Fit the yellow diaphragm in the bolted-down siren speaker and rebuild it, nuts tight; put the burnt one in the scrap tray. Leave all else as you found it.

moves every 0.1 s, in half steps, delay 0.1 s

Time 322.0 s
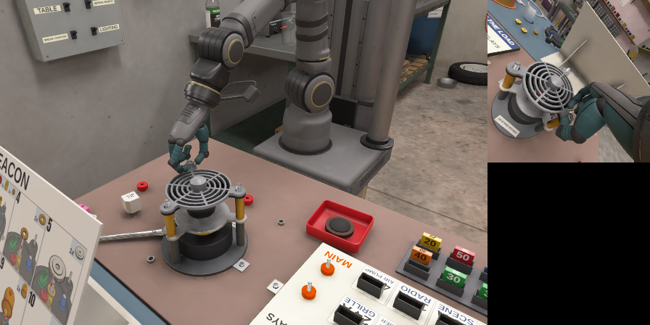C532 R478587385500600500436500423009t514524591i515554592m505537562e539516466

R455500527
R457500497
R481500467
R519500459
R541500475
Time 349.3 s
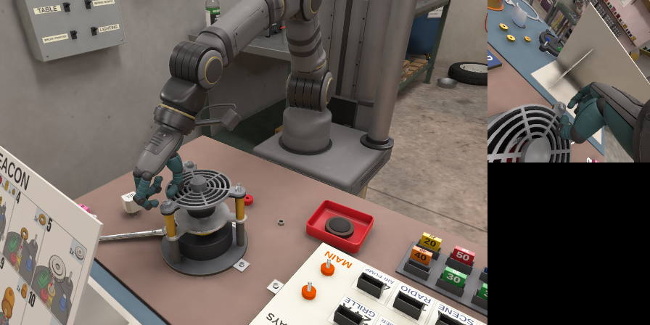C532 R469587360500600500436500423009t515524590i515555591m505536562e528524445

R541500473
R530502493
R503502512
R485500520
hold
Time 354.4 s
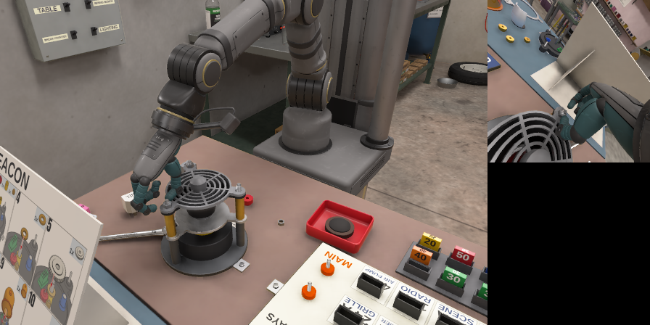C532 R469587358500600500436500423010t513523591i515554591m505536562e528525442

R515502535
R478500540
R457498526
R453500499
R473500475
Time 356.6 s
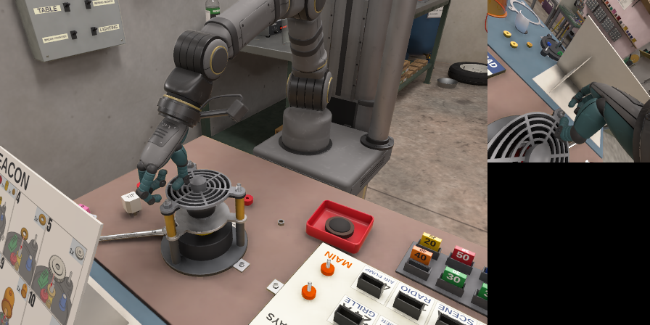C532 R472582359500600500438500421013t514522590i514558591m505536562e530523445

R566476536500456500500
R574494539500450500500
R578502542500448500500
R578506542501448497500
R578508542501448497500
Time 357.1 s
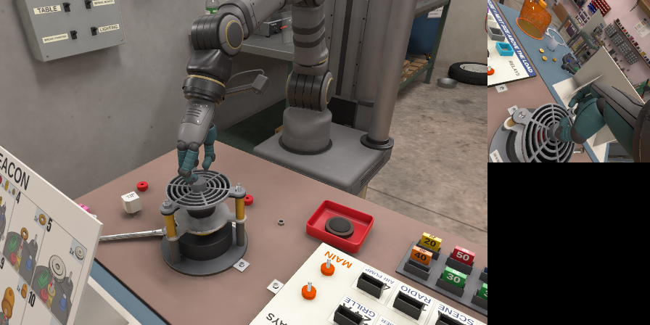C532 R486578366499600500464499407013t514521590i514558591m505536562e534519456

R578512542501448497500
R578516542500448500500
R578522542500448500500
R578530542500448500500
R577544540500448500500
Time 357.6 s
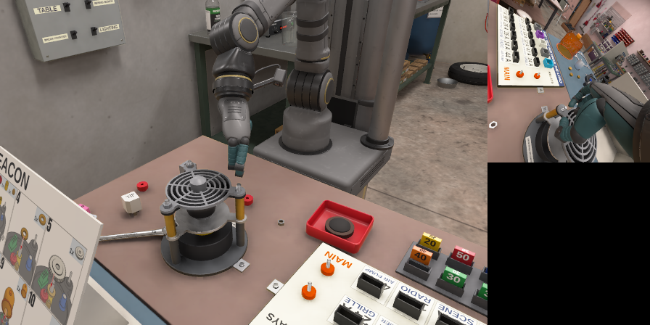C532 R501581375500600500498500400013t514521590i514558591m505536562e538516465

R574560539502450499500
R569584537499454498500
R560606532501460497500
R544618526499470498500
R530618517500478500500
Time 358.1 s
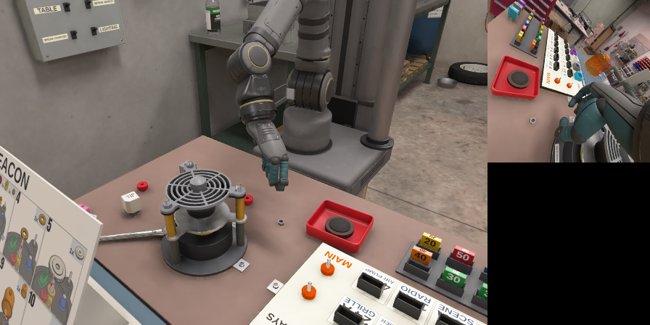C532 R515596382500600500529500404013t514521590i514558591m505536562e540516468

R516600511
R507578506
R502550504
hold
hold
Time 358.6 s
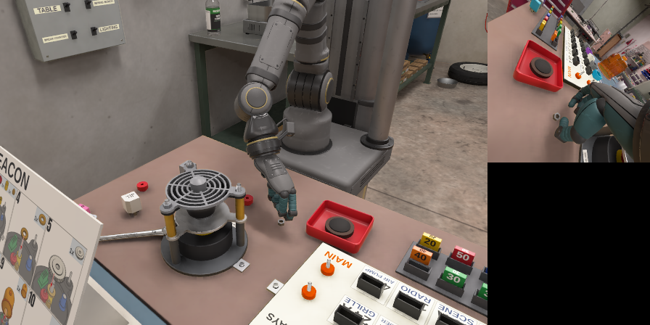C532 R518612384500600500536500407013t514521590i514558591m505536562e536517461

hold
hold
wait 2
R500510500
R500518500
R498526501
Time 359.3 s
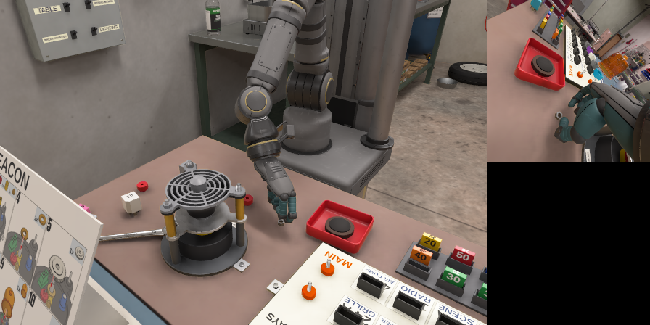C532 R518614384500600500536500407013t514521590i514558591m505536562e536517460

R498526501502502499500
R498526501
R500522500
R500516500500500500500
hold
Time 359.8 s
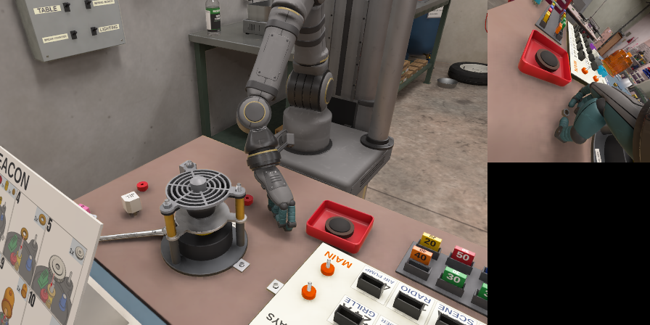C532 R518619384500600501535500406013t514521590i514558591m505536562e534518457

hold
R498502501
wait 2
Rt500502501i500498501
Rt501505501i501496501
Rt501504500
Rt500503500i500495501
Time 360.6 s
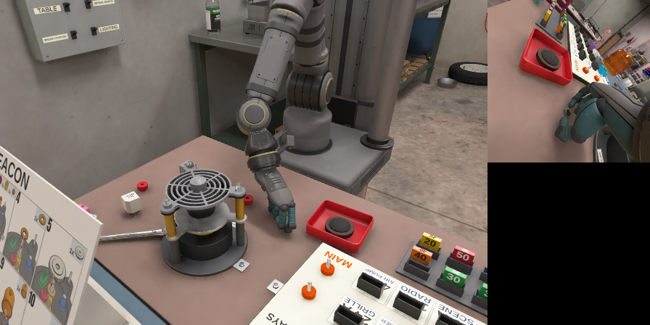C532 R518619384500600500536500407011t514523591i514556591m505536562e534518456

Ri500495500
Rt500501500i500495500
Rt500502500i500495501
Rt500503500i500496501
Rt500499500i500500501
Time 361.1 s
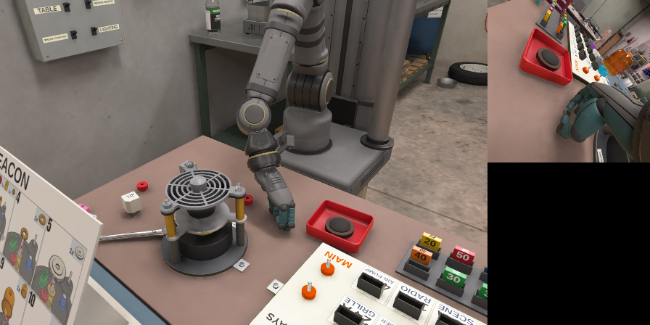C532 R518619384500600500536500407004t514526591i515550591m505536562e534519456

Rt500501499i500499499m500500499
Rt501502498i501498498m500500497
Rt501504498i501496498
Rm500500497
Rm500500497
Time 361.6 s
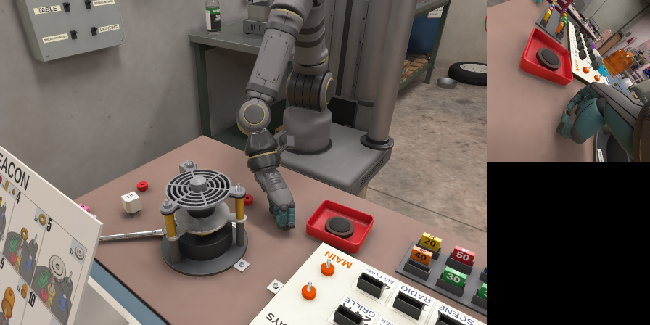C532 R518620384500600500536500407003t515527590i516548591m505536560e534519456

Ri500497499
Rm500500497
hold
R497498499
R497490499
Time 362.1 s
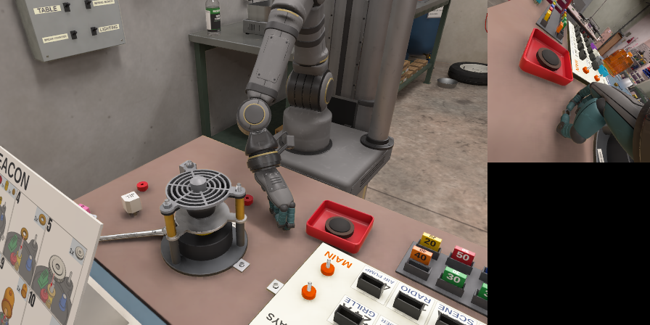C532 R518620384500600500536500407003t515527590i515548591m505536556e534519456

R497478499m500501499
R498464501
R497450499
R494426496
R488402492500502500500
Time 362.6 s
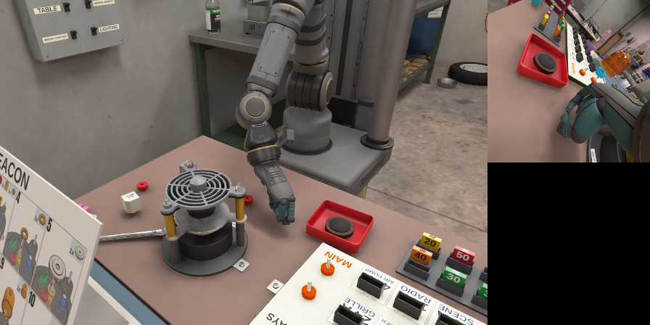C532 R518615384500600500536500407003t515527590i515548591m505537555e535518459

R477382484500504500500
R464374474500508500500
R445378459500512500500
R429390448500516500500
R419406440500518500500
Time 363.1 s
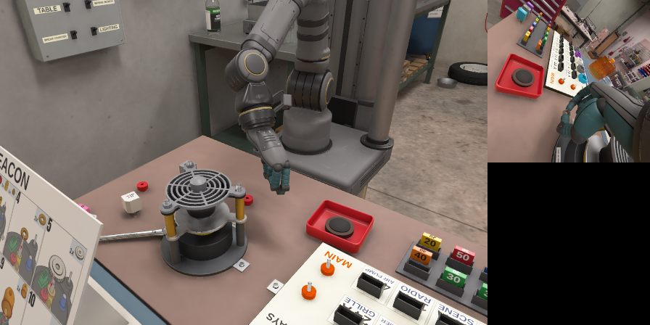C532 R513594380500600500533500405003t515527590i515548591m505537554e539516465

R415424437500518500500
R429454448500514500500
R449482464500510500500
R471498478
R484502489
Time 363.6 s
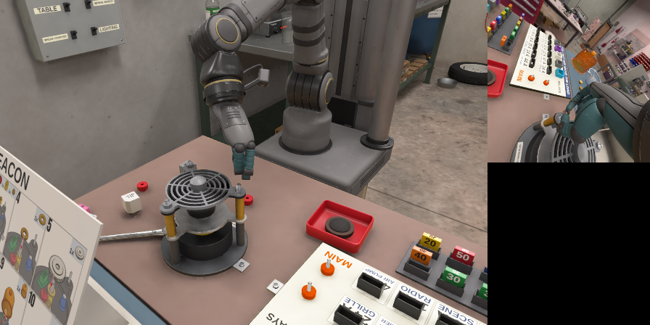C532 R499580369500600500523500403003t515527590i515548591m505537554e533518457

hold
hold
hold
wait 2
R503510501
R504518500
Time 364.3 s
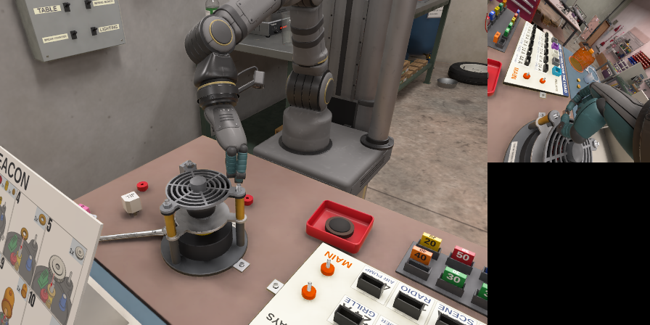C532 R497581368500600500521500402003t515527590i515548591m505537554e532519456

R505524502
R504524500
R503522501t500503499i501496498
R500520500
R498514501
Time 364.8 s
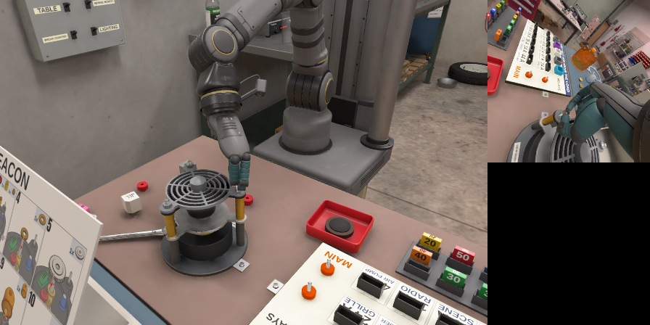C532 R499585368500600500522500402003t515527590i515548591m505537554e532519455

R498508501500506500500
R498504501500528500500
R499500503500554500500
R497500503500574500500
R497500503500584500500
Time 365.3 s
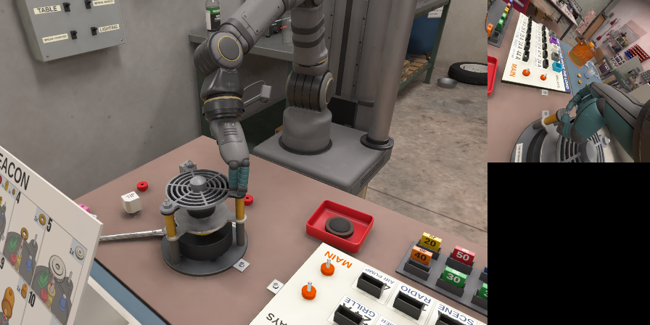C532 R498587368500600501510500401003t515527590i516548591m505537554e534518456

R499500503500588500500
R499500503498590501500
R499500503498592501500
R499500503498586501500
R498498501497564503500t500502500
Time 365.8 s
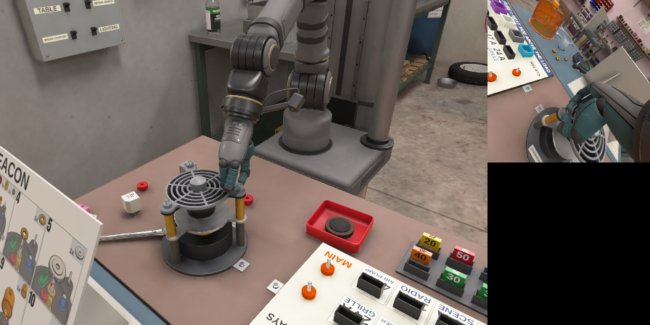C532 R498587368501600501454502411003t515528590i516549591m505537554e538517461

R498498501497538503500
hold
R498498501
hold
hold
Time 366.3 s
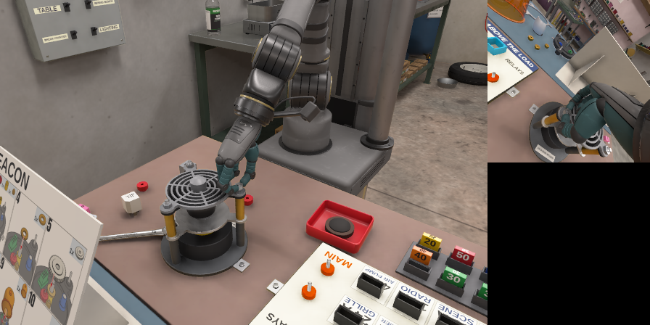C532 R498587368500600500431500427003t514527590i516548591m505537554e539517460

hold
Rt500501500i500499500
Rt500499500i500501500
Rt500498500i500502500
Rt500498500
Rt500497500i500502500
Ri500503500
Rt500499500i500502500
Ri499503500m500499503
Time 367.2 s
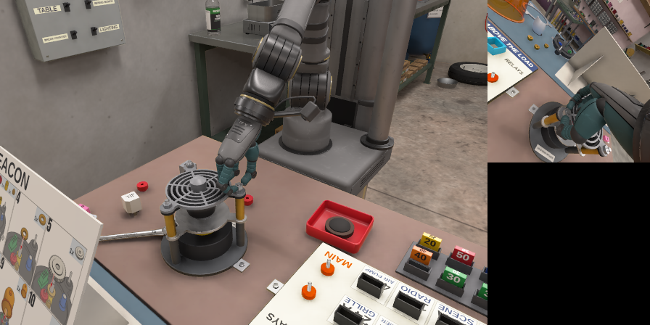C532 R498587368500600500431500428008t514524590i516551591m505537554e539517460

Rm500500505
Rt501500500m500500505
Rm500500505
hold
hold
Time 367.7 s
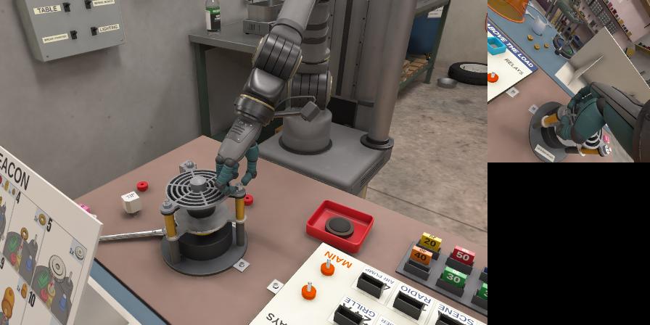C532 R498587368500600500431500428009t514524590i515554592m505537560e539517460

R513498490502494499500m500500501
R523498483502486499500
R519500503
R502500530500490500500
R475500537
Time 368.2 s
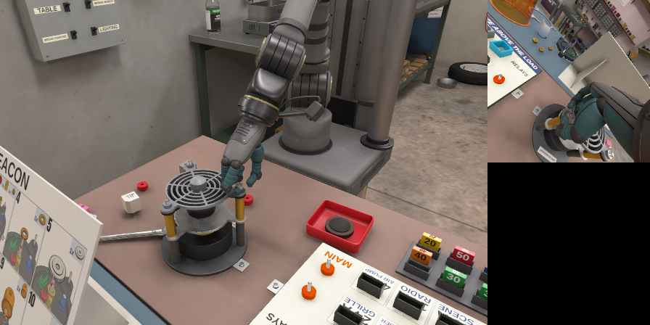C532 R501586367500600501434500424009t515524590i515555592m505537562e539517460

R454498525
R457502497
R481500467i500497499
R517500460i500499500
R541500475
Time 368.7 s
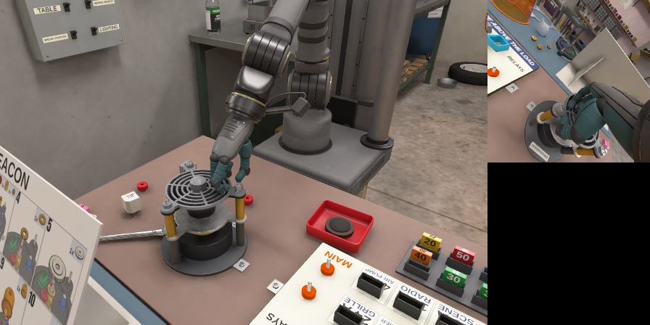C532 R496586369500600500436500423009t515524590i515555592m505537562e539517460

R538500507
R516500532t503502499
R480500539t501501500
R454498525
R457502497
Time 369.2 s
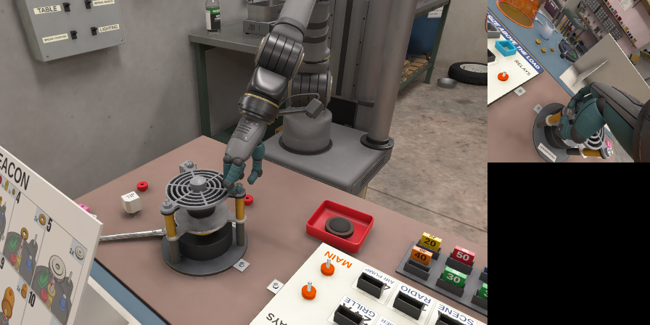C532 R501586369500600500437500423010t515524590i515557593m505537562e540517462

R481500467i500497499
R517500460i500499500
R541500475
R538500507
R516500532
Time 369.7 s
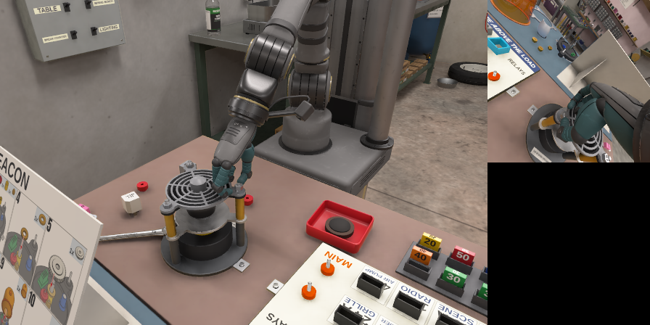C532 R498587367500600500436500423010t513522591i515554592m505537562e539517459

R478500540
R455498527
R458500494i500498499
R483500466i500498499
R517500460
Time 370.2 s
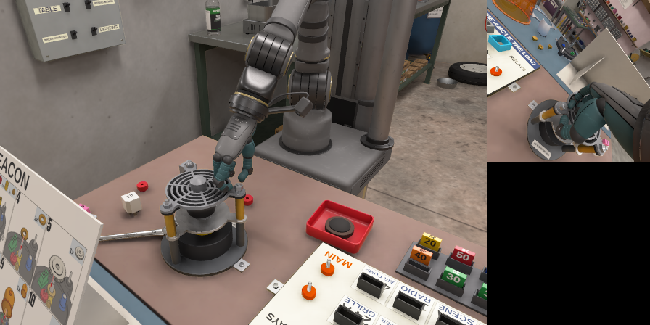C532 R496587371500600500436500423009t515524591i515555592m505537562e539517462

R541500475
R538500507
R518500531t503503499
R478500540t501501500
R455498527
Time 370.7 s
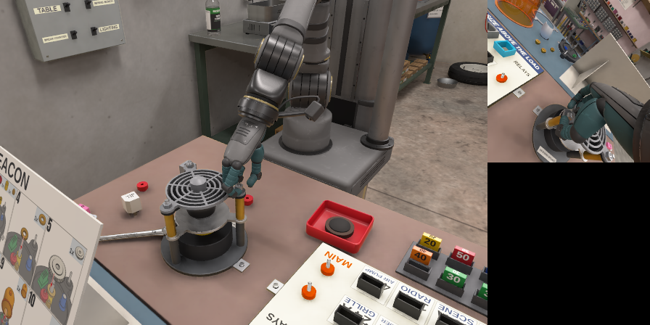C532 R501587368500600500436500423009t515524591i515554592m505537562e540517461

R457502497t499500500
R483500466
R517500460
R541500475
R538500507t502502499
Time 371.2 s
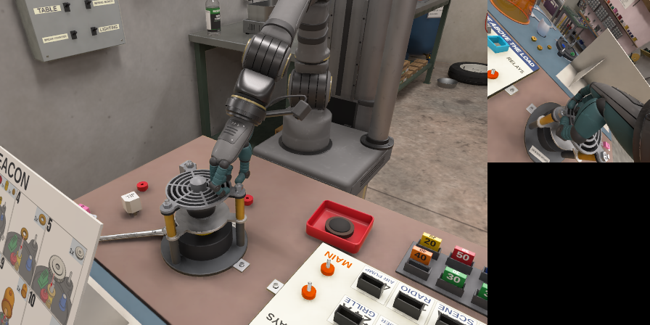C532 R496587367500600501436501423010t512522591i515554592m505537562e539517459

R516500532t504503499
R480500539t502501500
R457498526
R459500496
R481500467t499500500
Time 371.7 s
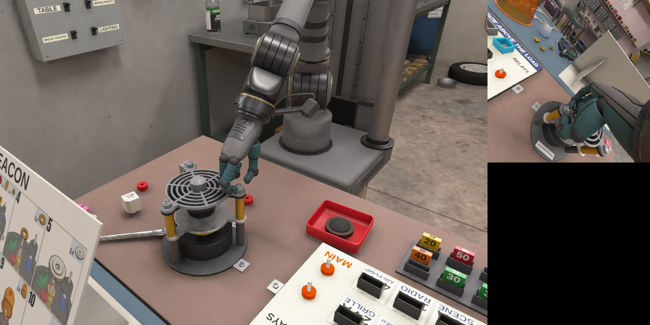C532 R498587370500600500436500423010t515524591i514556592m505537562e540517462

R517500460
R541500475
R538500507t502502499
R516500532t503503499
R480500539
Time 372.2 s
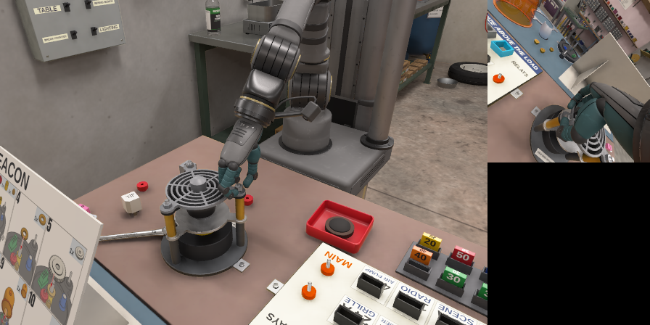C532 R500587367500600500436500423010t513523591i515554592m505537562e539517459

R457500526t501500500
R457502497
R481500467
R517500460
R541500475
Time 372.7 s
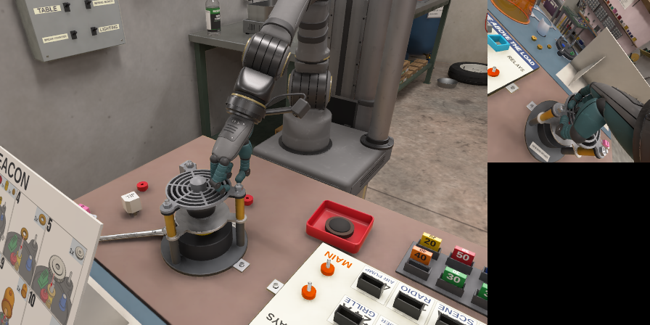C532 R496587369500600500436500423009t515524591i515554592m505537562e539517460

R538498507t502502499
R516500532
R480500539
R455500527
R457502497
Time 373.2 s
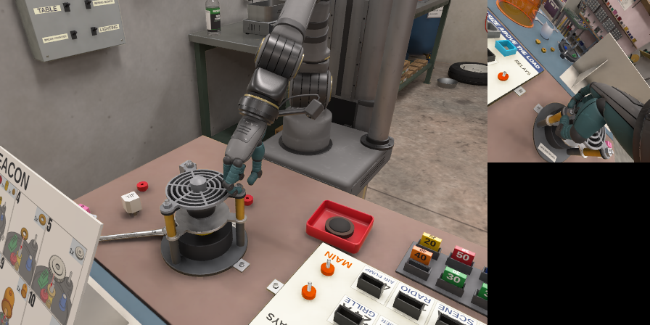C532 R501587369500600500436500423010t515524590i515557593m505537562e540517462

R481500467
R517500460
R541500473
R530500493
R505500511
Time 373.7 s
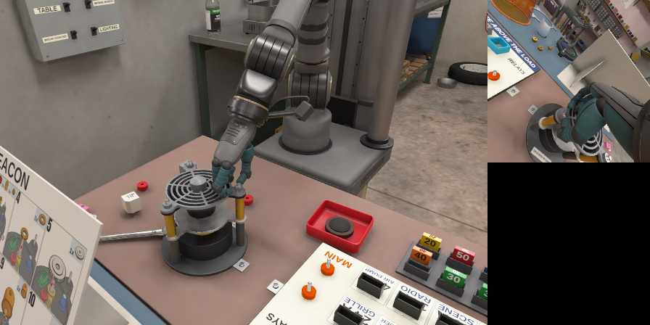C532 R498587367500600500436500423010t512523591i515554592m505537562e539517459

R485500520
hold
hold
hold
hold
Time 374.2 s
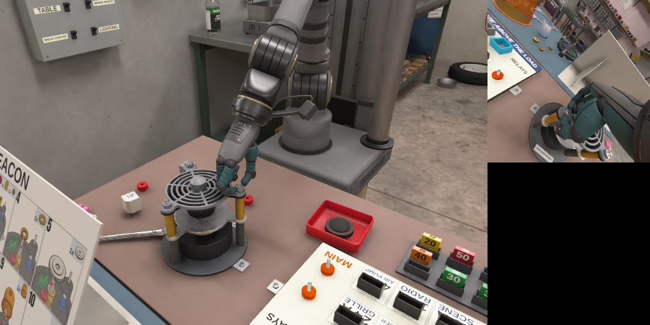C532 R498587368500600500436500423008t515525590i515554592m505537562e539517460

R512498488
R525498482
R521500502
R503500527
R472500536
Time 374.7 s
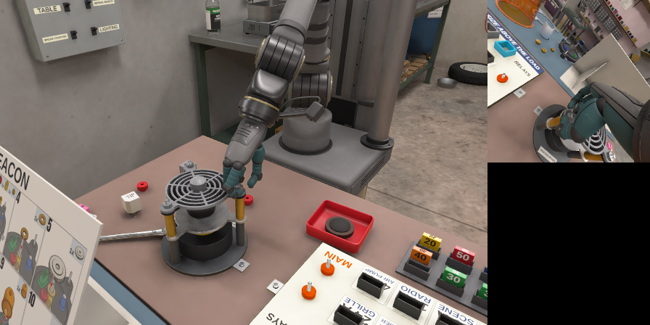C532 R501587367500600500436500423008t515525590i515554592m505537562e540517460

R453500523
R455502498
R481500467
R518500461
R541500475
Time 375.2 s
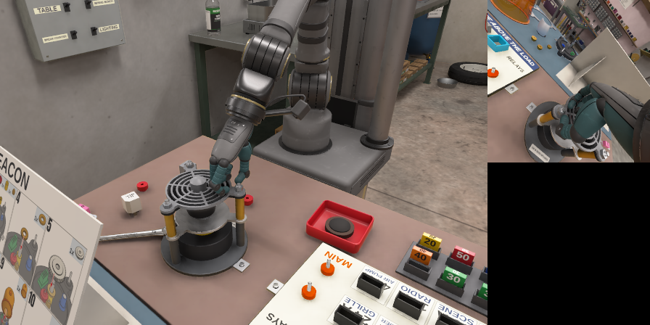C532 R496587368500600501436501423009t514524591i515554592m505537562e539517460

R539500504
R516500532
R478500540
R455498527
R457500497
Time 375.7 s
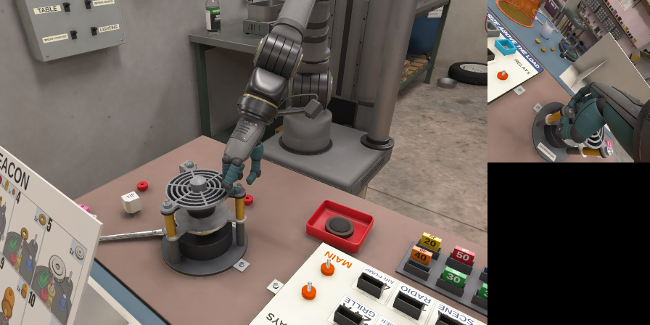C532 R499587370500600500436500423010t515524590i514557593m505537562e540517462

R483500466
R517500460
R541500475
R539500504
R516502532
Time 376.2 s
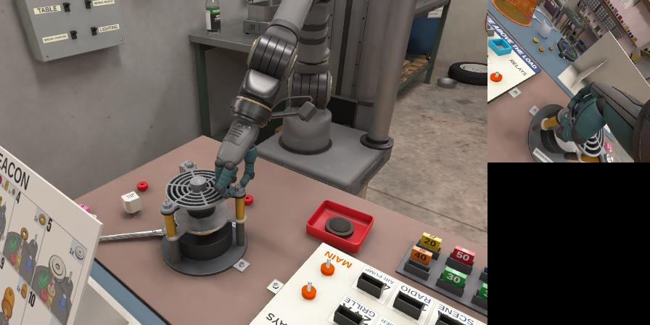C532 R499587366500600500436500423010t513523591i515554592m505537562e539517459

R478500540
R455498527
R459500496
R483500466
R517500460
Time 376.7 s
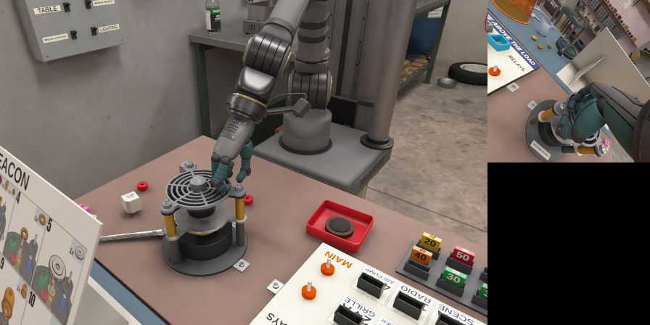C532 R496587370500600500436500423009t515525590i514555592m505537562e539517462

R541500475
R539500504
R516502532
R478500540
R455500527
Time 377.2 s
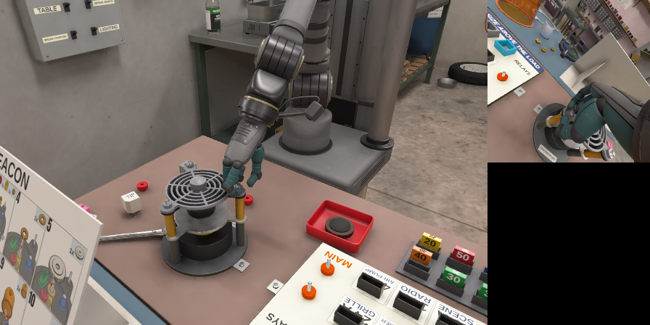C532 R501587369500600500436500423009t515524590i515556592m505537562e540517461

R457502497
R483500466
R518500461
R541500475
R539500504
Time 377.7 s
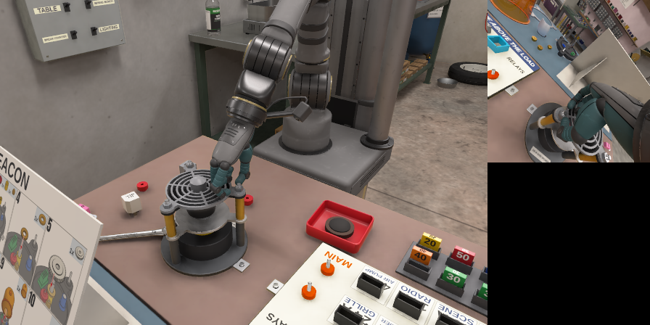C532 R497587367500600501436501423010t512523591i515554592m505537562e539517459

R516500532
R480500539
R455498527
R457500497
R481500467
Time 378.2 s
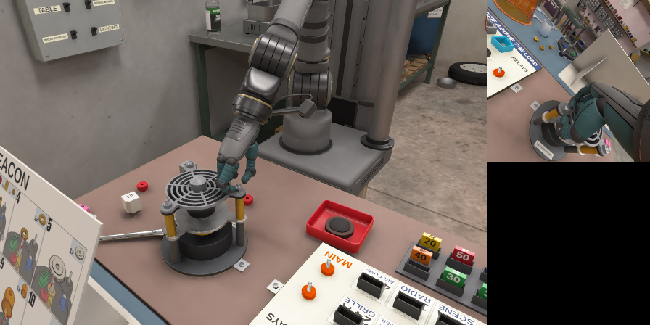C532 R497587371500600500436500423009t515525590i514555592m505537562e540517462

R518500461
R541500475
R539500504
R520500530t506502500
R480500539t502501500
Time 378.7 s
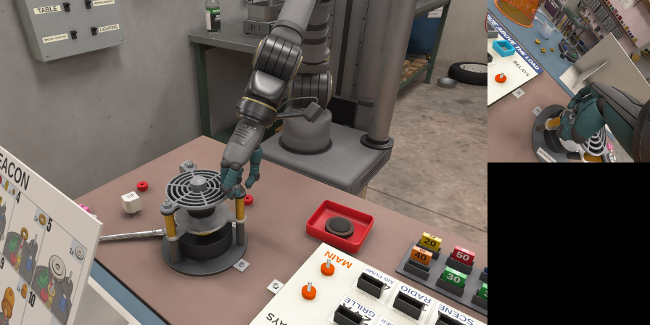C532 R501587367500600500436500423009t514524590i515554592m505537562e539517459

R455498527t501500500
R455502498t499500500
R481500467
R517500460
R541500475
